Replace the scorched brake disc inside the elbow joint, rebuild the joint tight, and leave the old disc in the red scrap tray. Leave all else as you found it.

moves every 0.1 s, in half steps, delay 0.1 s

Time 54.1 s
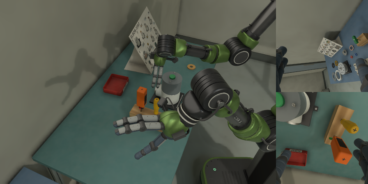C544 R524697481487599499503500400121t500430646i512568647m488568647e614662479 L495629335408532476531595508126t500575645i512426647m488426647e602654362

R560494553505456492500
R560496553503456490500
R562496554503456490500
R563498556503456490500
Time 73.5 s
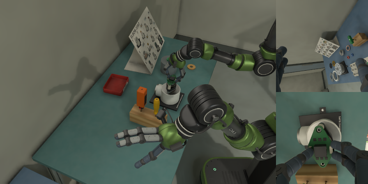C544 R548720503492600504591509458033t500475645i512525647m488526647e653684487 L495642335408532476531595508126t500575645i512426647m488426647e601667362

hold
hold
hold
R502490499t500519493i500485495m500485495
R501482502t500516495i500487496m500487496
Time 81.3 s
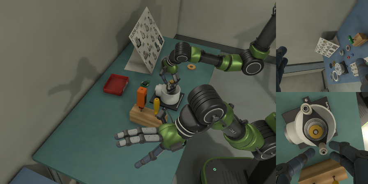C544 R542726495507600494577491437026t500478645i512521646m488522646e638682486 L495642335408532476531595508126t500575645i512426647m488426647e601667362

R502502499t500499500i500500501m500499500
Ri500501500
Rm500499500
hold
Rt500504500i500495500m500496500
Ri500496500
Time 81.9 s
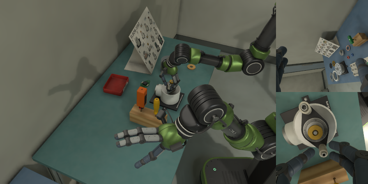C544 R542727494507600495577491437026t500478645i512521646m488521646e638682486 L495642335408532476531595508126t500575645i512426647m488426647e601667362

Ri500496500m500496500
Rt500504500i500495500m500496500
Rt500504500m500496500
Ri500495500m500496500
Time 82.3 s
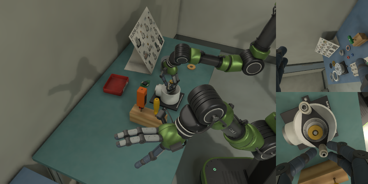C544 R542727494507600494577491437016t500483645i512516646m488516646e638682486 L495642335408532476531595508126t500575645i512426647m488426647e601667362

Rt500504500i500495500m500495500
Rt500504500i500495500
Rt500504500i500495500m500495500
Rt500499500i500499500m500499500
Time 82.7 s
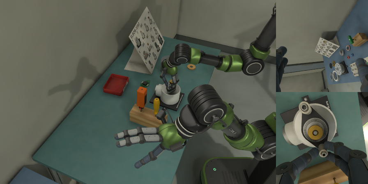C544 R542727494507600494577491437008t500486646i512511647m488512647e638682486 L495642335408532476531595508126t500575645i512426647m488426647e601667362

Rt500504498i500497498m500497498
Rt500508496i500494497m500494497
Rt500510496i500493497m500492497
hold
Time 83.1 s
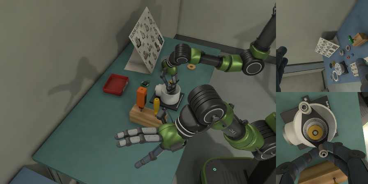C544 R542727494507600494577491437006t500488644i512510646m488511646e638682486 L495642335408532476531595508126t500575645i512426647m488426647e601667362

hold
Ri500493497m500493497
hold
hold
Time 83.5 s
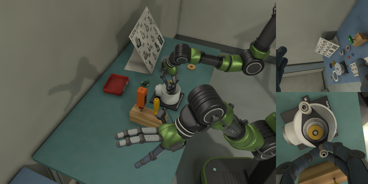C544 R542727494507600494577491437005t500488644i512510646m488511646e638682486 L495642335408532476531595508126t500575645i512426647m488426647e601667362

R503490501
R503480501
R503466501
R503456501
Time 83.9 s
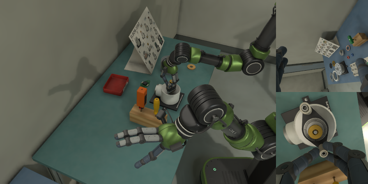C544 R542724494507600494577491437005t500488644i512510646m488511646e638682486 L495642335408532476531595508126t500575645i512426647m488426647e601667362

R503450501
R506450500
R526460490
R553478477
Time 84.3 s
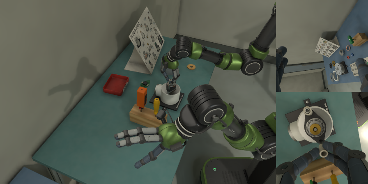C544 R543716494507600494577491437005t500488644i512510646m488511646e637682486 L495642335408532476531595508126t500575645i512426647m488426647e601667362

R579514465500500500500
R593548458
R598576458
R592590460
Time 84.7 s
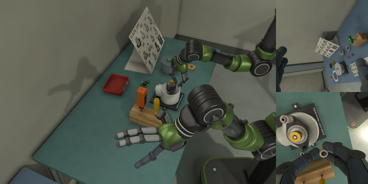C544 R558722487507600495577492437005t500488644i512510646m488511646e652684486 L495642335408532476531595508126t500575645i512426647m488426647e601667362

R583600464
R572608470
R559612474
R546610481
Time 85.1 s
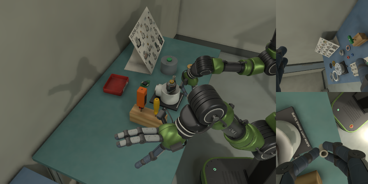C544 R570740482507600495577491437005t500488644i512510646m488511646e665683488 L495642335408532476531595508126t500575645i512426647m488426647e601666362

R532596488
R519578495
R508556497
R504540499
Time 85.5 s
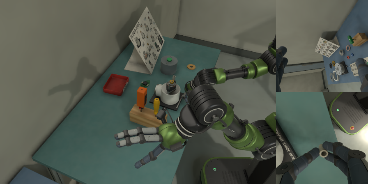C544 R574755480507600495577491437005t500488644i512510646m488511646e668683489 L495642335408532476531595508126t500575645i512426647m488426647e601666362

R502522499
hold
hold
hold
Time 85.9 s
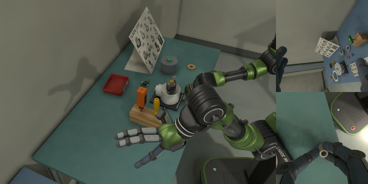C544 R574758480507600494577491437005t500488644i512510646m488511646e667683489 L495642335408532476531595508126t500575645i512426647m488426647e601666362

Rt500506498i500495498m500495498
Rt500502499i500498499m500498499
Rt500499500i500501500m500501500
Rt500498500i500502500m500502500
Rt500497500i500503500m500503500
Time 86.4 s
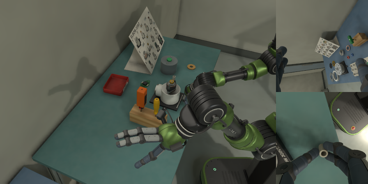C544 R574758480507600494577491437008t500486645i512511646m488512646e667683489 L495642335408532476531595508126t500575645i512426647m488426647e601667362

Rt500496500i500504500m500504500
Rt500490500i500513500m500512500
Ri500511500m500510500
hold
